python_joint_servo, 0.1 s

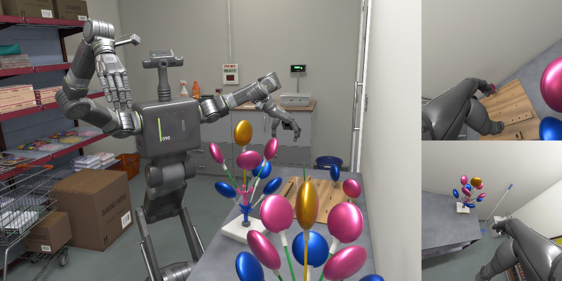R joints 126 41 -75 62 -98 102 -159, 519 -322 1408, -1 0 -100, 100 0 -1, 96, tips 15 -12 123, 21 106 124, 4 106 125, -13 107 122, -28 104 102. L joints 135 58 -121 115 74 -97 93, 437 352 1159, -5 11 -99, -70 -71 -4, 66, tips 15 -6 124, 24 -88 126, 6 -88 125, -10 -40 67, -21 -39 60. Torso joints 350. Base. Camera 1467 -534 1547, -85 44 -28, 47 88 -6
right.servo_j([2.194, 0.712, -1.301, 1.087, -1.706, 1.783, -2.782])
right.gripper.move(0.096)
right.move_thumb(0.015, -0.012, 0.123)
right.move_index(0.021, 0.106, 0.124)
right.move_middle(0.004, 0.106, 0.125)
right.move_ring(-0.013, 0.107, 0.122)
right.move_little(-0.028, 0.104, 0.102)
left.servo_j([2.348, 1.005, -2.113, 2.013, 1.297, -1.696, 1.618])
left.gripper.move(0.066)
left.move_thumb(0.015, -0.006, 0.124)
left.move_index(0.024, -0.088, 0.126)
left.move_middle(0.006, -0.088, 0.125)
left.move_ring(-0.010, -0.040, 0.067)
left.move_little(-0.021, -0.039, 0.060)
torso.move(0.350)
base.move(0.000, 0.000, 0.000)

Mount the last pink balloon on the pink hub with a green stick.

right.servo_j([2.193, 0.713, -1.301, 1.089, -1.706, 1.783, -2.781])
left.servo_j([2.306, 1.120, -2.166, 1.979, 1.182, -1.649, 1.660])
left.move_index(0.023, -0.087, 0.126)
left.move_middle(0.006, -0.087, 0.125)
left.move_little(-0.021, -0.039, 0.059)
